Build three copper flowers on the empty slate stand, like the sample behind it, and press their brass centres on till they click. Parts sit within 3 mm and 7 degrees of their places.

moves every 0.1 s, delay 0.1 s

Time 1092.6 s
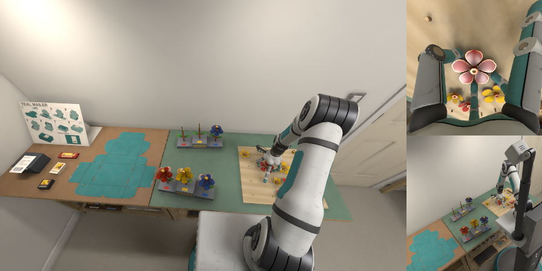C549 R602716371500600500600500493072t500456647i611464631m526536646r474536646l389464631e580566323

Rt500510500m495492500r505492500
Rt500510500m494491500r506491500
Rt500505500m494491500r506492500
Rt500506500m497496500r503496500
Rm497495500r503496500
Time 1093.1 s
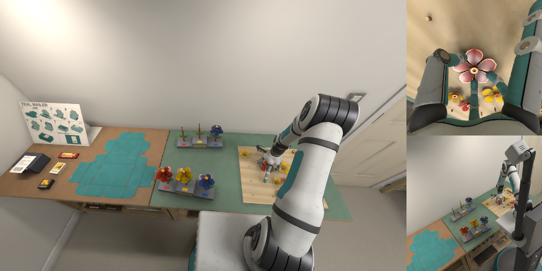C549 R602716371500600500600500493052t500465647i612463630m519527647r480527647l389464631e580566323

R500501499t500505498m499498499r502498499
Rt500507497i497501502m497495498r504495498l502501502
Rt500506498i494502505m496495498r504495498l505502504
Ri494502505l506502505
Ri496501503l505502504
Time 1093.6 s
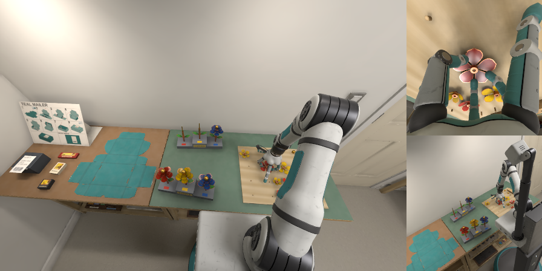C549 R602716371500600500600500493048t500469646i604466637m519526647r480526646l394465635e580566323

Rl506502505
hold
Ri501500499
R500496499l501500500
R500488499
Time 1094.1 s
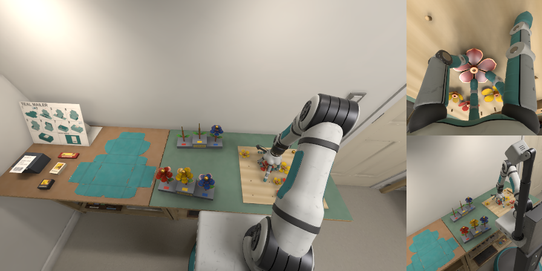C549 R602715371500600500600500493048t500469647i598468641m519526647r480526647l399467640e580565323

R497477500
R491467502
R480464506
R467468511
R457472515500499500500
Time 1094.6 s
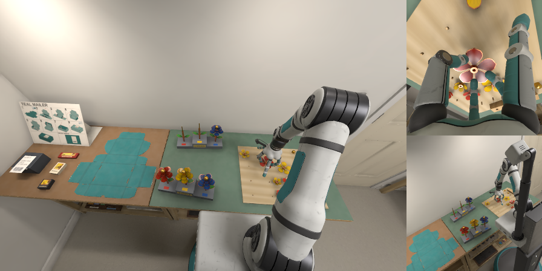C549 R594700374500600500600500493048t500469647i597468642m519526647r480526647l403468642e572555317

R453474516
R453474516
R453474516
R454474516500499500500
R454474516
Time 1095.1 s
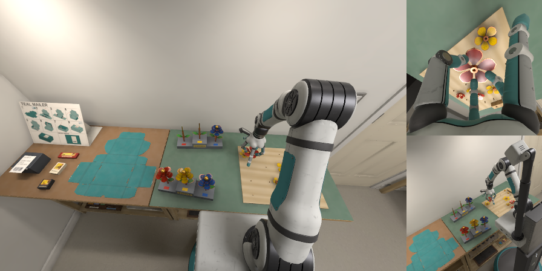C549 R568686383501600500600499495048t500469647i597468642m519526647r480526647l403468642e558549314

R454474516500499501500
R454474516
R454474516
R454474516
R453477516500499501500
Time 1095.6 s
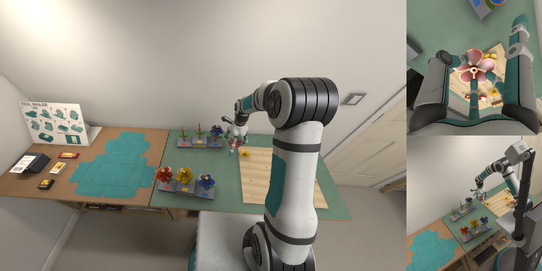C549 R543672393501600500600499496048t500469647i597468642m519526647r480526647l403468642e547547312

R452481517
R451485517
R450488517500499500500
R449489517
R449489518
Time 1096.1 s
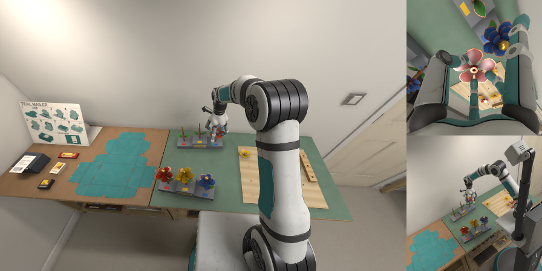C549 R515665402501600500600499497048t500469647i597468642m519526647r480526647l403468642e536551316

R450489518
R450490517500499501500
R449493517
R449496518501499501500
R450498518
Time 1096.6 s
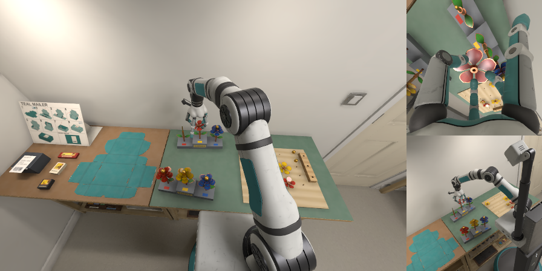C549 R487661413501600500600499498048t500469647i597468642m519526647r480526647l403468642e524563323

R452499516
R458506514500499500500
R469515510
R482520506
R493517502
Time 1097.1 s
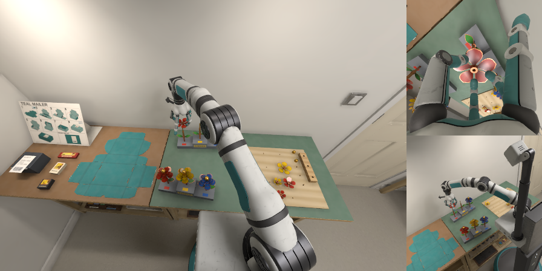C550 R468667419501600499600499499048t500469647i597468642m519526647r480526647l403468642e513582331

R499510500
R501503499
hold
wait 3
R502498498
hold
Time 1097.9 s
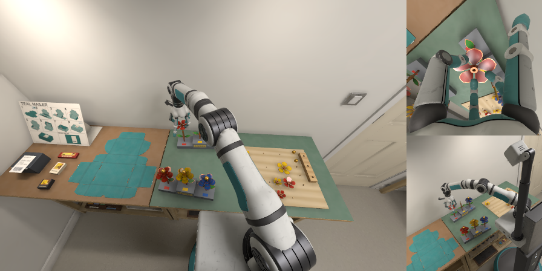C550 R467670420501600500600499499048t500469647i597468642m519526647r480526647l403468642e513583331

R502498498
hold
hold
hold
R502500498
R502503498
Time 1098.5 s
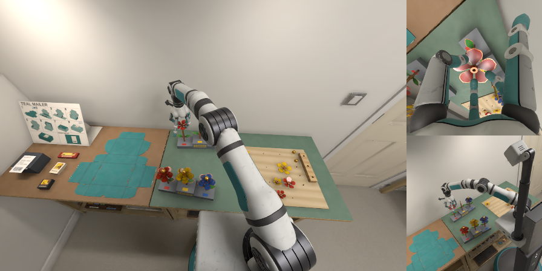C550 R467670420501600500600499499048t500469647i597468642m519526647r480526647l403468642e513583331

R501504498
R501504499
R501504499
R501504499
R501504498
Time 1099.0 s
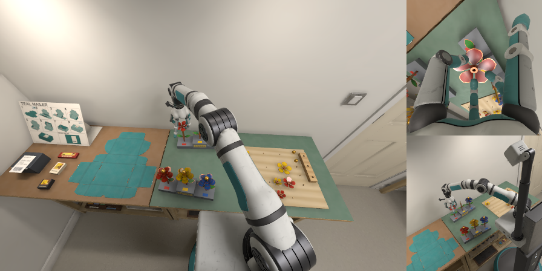C550 R467673420501600500600499499048t500469647i597468642m519526647r480526647l403468642e513584331

R501504498
R501505498
R501505498
R502505499
R502504499
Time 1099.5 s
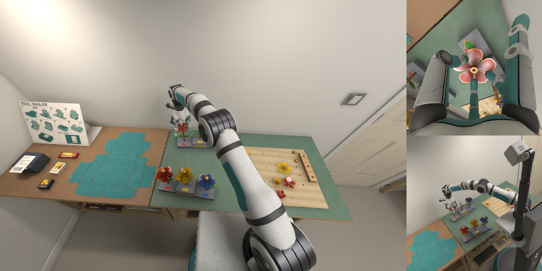C550 R467676419501600500600499499048t500469647i597468642m519526647r480526647l403468642e512585332

R501504499
R501504498
R501504498
R501504499
R501504499
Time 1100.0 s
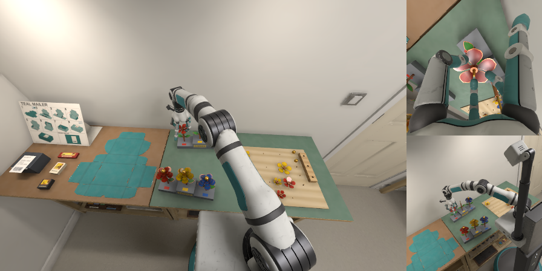C549 R467679419501600500600499499048t500469647i597468642m519526647r480526647l403468642e512587332

R501504498
R501504498
R501504499
R501504499
hold
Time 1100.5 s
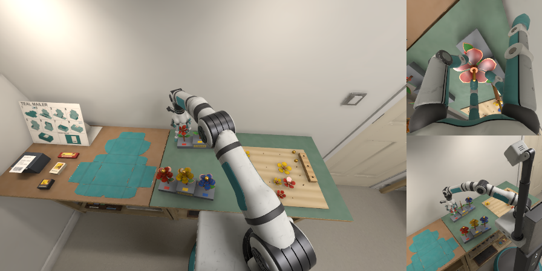C550 R467682420501600500600499499048t500469647i597468642m519526647r480526647l403468642e512588333

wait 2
Rl496499497
Rt500503499m498497499r502497499
Rt500497499i511497492m501502499r499502499l491497494
Rt500492500i516495487m504505500r497505500l484495487
Rt500491500i513496489m505506500r496507500
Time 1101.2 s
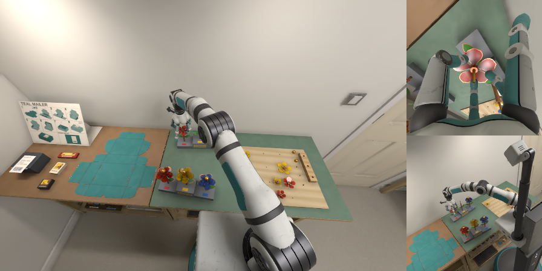C550 R467683420501600500600499499050t500468646i602467639m519527646r480527646l400468640e512588333

Ri507498494m505506501r496506501l490497492
Rt500498500i504499496m502503500r498503500
hold
Ri503499497l497499497
Ri502499498
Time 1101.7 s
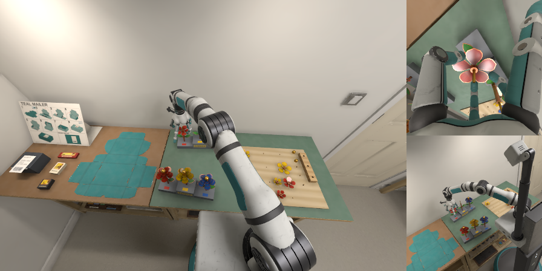C550 R467682420501600500600499499065t500460646i610465632m524533646r476533646l388464630e512588333

hold
Ri504498496r500499500
hold
Rt500501500i502499498m499499500
R501492499l501500500
R502483498t500505499i498501502m497497499r502497499l504501503
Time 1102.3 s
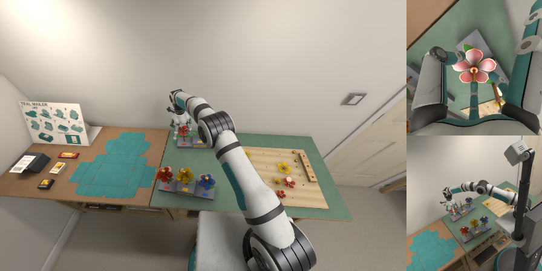C550 R467682420501600500600499499063t500461646i613463629m523532646r476532646l387463629e512588333

R504472497500499501500t500501500i500501500m499499500r501499500l499500500
R508463495500498501500t500502500m499498500r501498500l499500500
R518464491500496500500t500499501i501499499m500500501r500500501l498500499
R531473485500494500500i501499499
R542482480500492500500t500499500
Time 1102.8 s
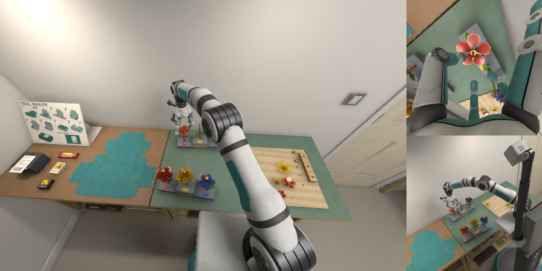C550 R475666416500600500600500505060t500462647i613463629m522531647r477531647l387464629e517573328

R548486477500491500500
R549492476500490500500
R550497476500489499500
R550500476500489499500
R550500475499490500500
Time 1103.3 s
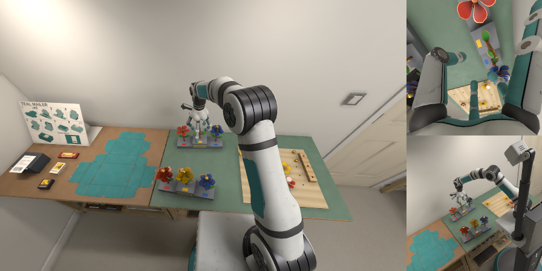C549 R501663404500600501597500525060t500462646i613463629m522531647r477531647l387464629e530554317

R550504475499490500500
R550508476500490499500
R549512477500490499500
R548514477500490500500
R548516477500490500500
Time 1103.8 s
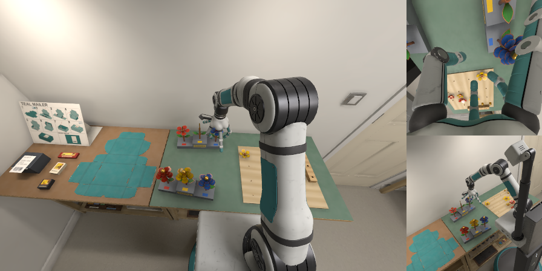C549 R527668392500600500590500543060t500462646i613463629m522531647r477531647l387464629e541546310

R548516477500490499500
R548515477500490499500
R548515477499491500500
R548516477499491500500
R548516477500490499500
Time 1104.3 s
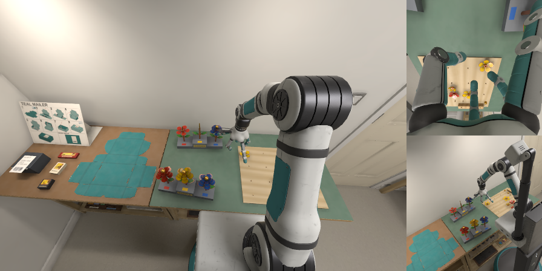C549 R552677380499600500581501558060t500462646i613463629m522531647r477531647l387464629e551543307

R548515477501490499500
R547515477500490500500
R548516477500490500500
R548516476500490499500
R548516477500490499500
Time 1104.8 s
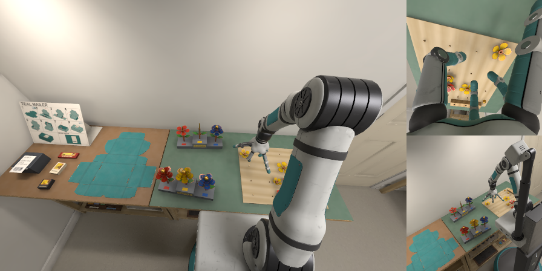C549 R578686368500600500569500573060t500462646i613463629m522531647r477531647l387464629e562544306

R547516477500490499500
R547516477500490499500
R547515477500490499500
R548516477500490500500
R548516477500490500500
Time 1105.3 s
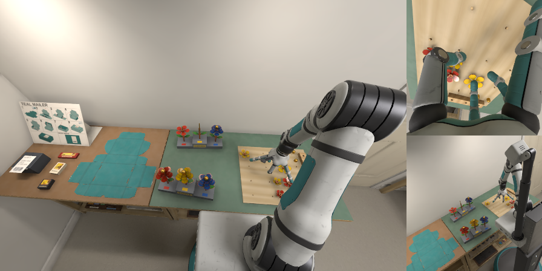C549 R604695356499600500553500585060t500462646i613463629m522531647r477531647l387464629e576548306

R547516477500490499500
R546516478500491499500
R540517481500492499500
R531519484500493499500
R518518490
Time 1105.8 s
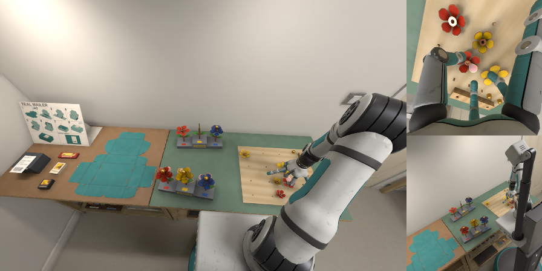C549 R626705345499600501539500592060t500462646i613463629m522531647r477531647l387464629e591555306

R507515495
R502508498500499499500
hold
R499499499500500500500
hold
hold
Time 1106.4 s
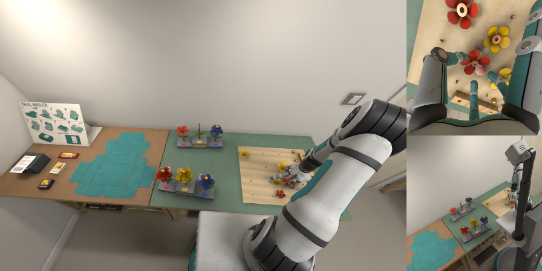C549 R628710344500600500538500593060t500462646i613463629m522531647r477531647l387464629e594558307

R499502499
R498505499
R498508500
R499509499
R500508499
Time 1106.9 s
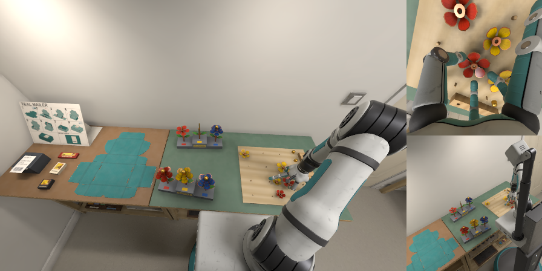C549 R628714344500600500538500593060t500462646i613463629m522531647r477531647l387464629e595561308

R500505499
hold
hold
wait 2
R499500499
R498500500
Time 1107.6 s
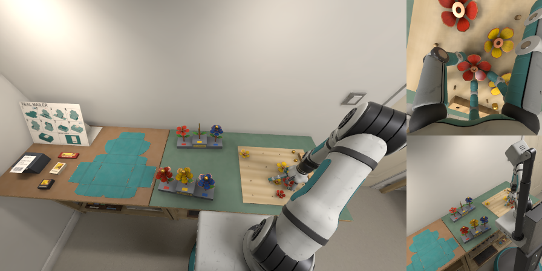C549 R628715344500600500538500593060t500462646i613463629m522531647r477531647l387464629e596562309

hold
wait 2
Rt500503500m498497500r502497500
Rt500506500m496494500r504495500
Rt500509500m494492500r506492500
Rt500510500m496495500r504496500
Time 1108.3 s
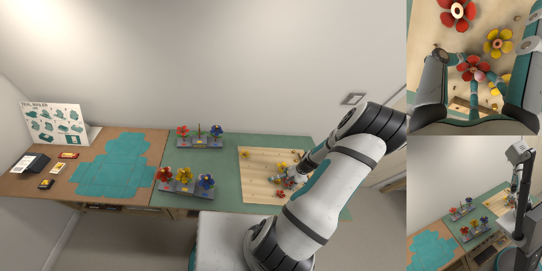C549 R627715345500600500538500593052t500466647i613463629m520527647r480528647l387464629e596562309

Rt500499500m500499499r504495499
Rt500501500m498497499r502497499
Rt500505498i498501501m496494498r504495498l502500502
Ri496502504l505501504
Ri495502505r504496498l506502505
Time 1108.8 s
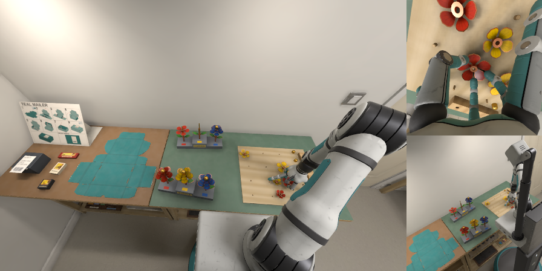C549 R628715345500600500538500593040t500472646i611464631m516523646r482523647l388464630e595562309

Ri496501503l505502505
Rl506502505
Ri497501502l506502505
Ri496501503l504501503
R499497498i495502504
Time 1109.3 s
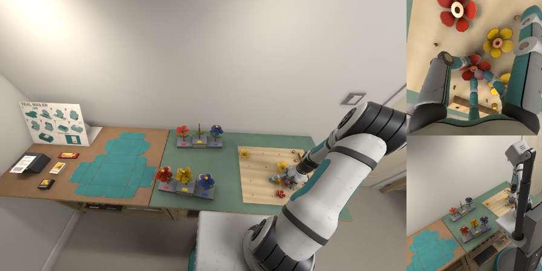C549 R628715345500600500538500593038t500473646i604466636m516522646r483522646l397467638e595562309

R499489498
R497479500
R492469502500501500500i500499500l501500500
R484466506500503500500
R471471513500506500500i501499499l502500501
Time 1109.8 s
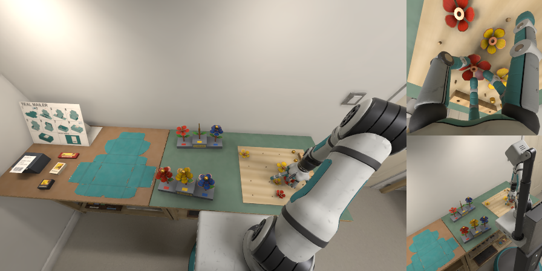C549 R625705345500600500539499592038t500473646i601467639m516522646r483522646l399467639e589554305

R460479518500508500500i502500498l503501502
R454483520500509500500
R453483521500510500500i499501500
R453483521500510501500i496501502
R453483521500510501500
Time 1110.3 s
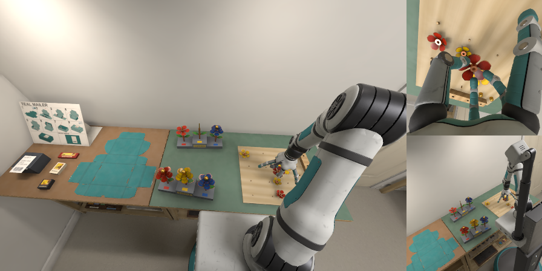C549 R603694356501600500553499585038t500473646i601467638m516522646r483522646l402468641e574546305

R453483521500510501500
R453483521500510501500
R453483522500510501500
R453484522501510501500
R453483522501510500500
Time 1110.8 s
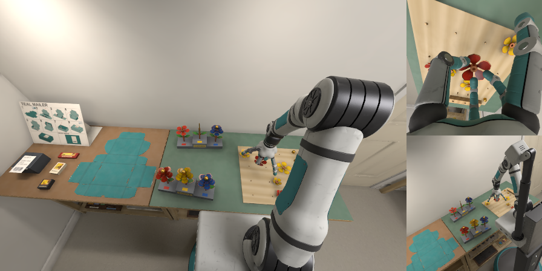C549 R578685368500600500568500573038t500473646i598468640m516522646r483522646l402468641e560543306

R453483521500510500500
R453483521500510501500
R454484521500510501500
R454483521500510501500
R454483521500510501500
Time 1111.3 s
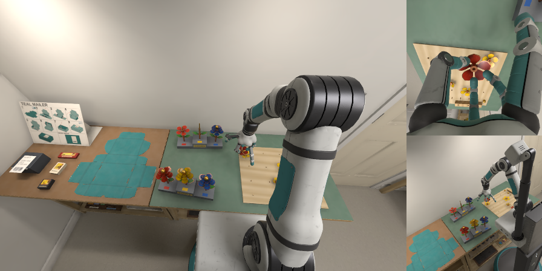C549 R552677380501600500581500559038t500473646i598468640m516522646r483522646l402468641e549543307

R454483521501510501500
R453483521501510501500
R454483521500510501500
R454483521500510500500
R454483521500510500500
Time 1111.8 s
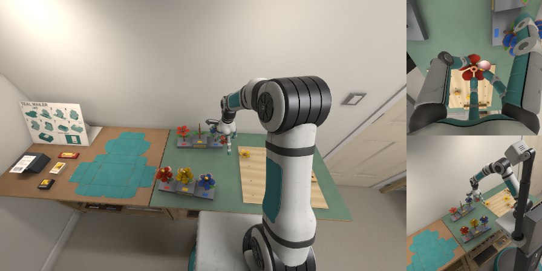C549 R526668392500600500591500542038t500473646i598468640m516522646r483522646l402468641e539546311

R453485521500510501500
R453489522501510501500
R452493522501510501500
R452494522500510500500
R452495522500510500500
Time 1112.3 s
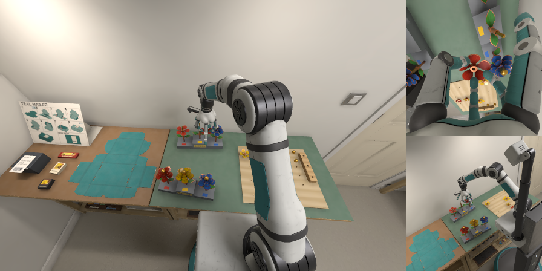C549 R500662404500600500597500524038t500473646i598468640m516522646r483522646l402468641e528556318

R452495522501510501500
R453495522501510501500
R456496520501510501500
R461502517500509501500
R470512513500506500500
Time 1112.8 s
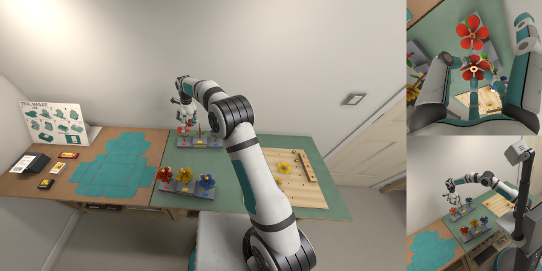C549 R474660416500600500600500505038t500473646i598468640m516522646r483522646l402468641e516574328

R481520509501504500500
R492518504
R499511500
hold
hold
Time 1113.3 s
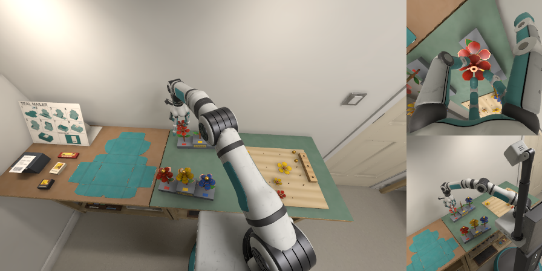C550 R467669420501600500600499500038t500473646i598468640m516522646r483522646l402468641e513583331

hold
R501499499
R501500499
R502501499500501500500
R502502498
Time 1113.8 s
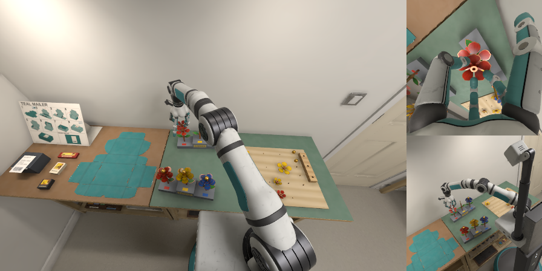C550 R467670420500600500600500499038t500473646i598468640m516522646r483522646l402468641e513583331

R502504498
R501504498
R501504499
R501504499
R501504499
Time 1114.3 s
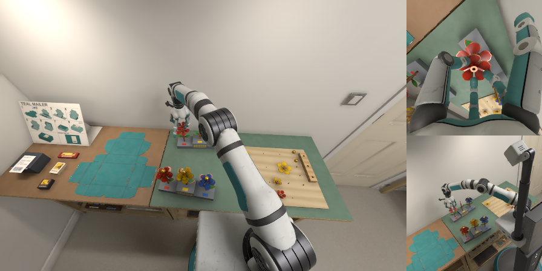C550 R467672420500600500600500499038t500473646i598468640m516522646r483522646l402468641e513584331

R501504498
R501505498
R501505498
R501504499
R501504499
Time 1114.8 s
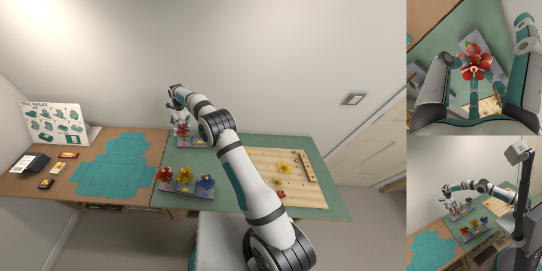C550 R467676420501600500600499499038t500473646i598468640m516522646r483522646l402468641e512585332

R501504499
R502504499
R501504499
R501504498
R501502498
